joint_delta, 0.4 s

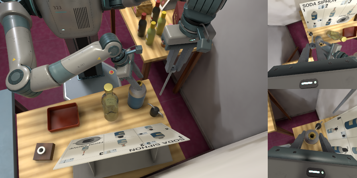R joints 86 -3 -74 100 73 -81 31, 509 259 226, 17 47 -87, 94 -34 0, 60. L joints 133 40 -108 78 119 -107 35, 607 325 460, 0 0 -100, -3 -100 0, 25. Torso joints 646. Base. Camera 905 79 922, -46 18 -87, 24 97 8

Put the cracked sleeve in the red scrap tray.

R500500500498500500498467 L500500500500500500500490 B500500500
